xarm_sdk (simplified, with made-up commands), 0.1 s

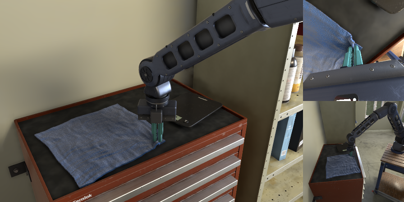R 612 548 975, 0 0 -100, -4 -100 -1, 5. Camera -139 513 1496, 88 6 -46, 6 -100 -2
arm.set_servo_cartesian([611.9, 547.8, 975.3, -179.7, -0.1, -2.3])
arm.set_gripper_position(37)

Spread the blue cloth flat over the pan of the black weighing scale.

arm.set_servo_cartesian([611.6, 548.3, 975.5, -179.8, 0.0, -2.6])
arm.set_gripper_position(45)
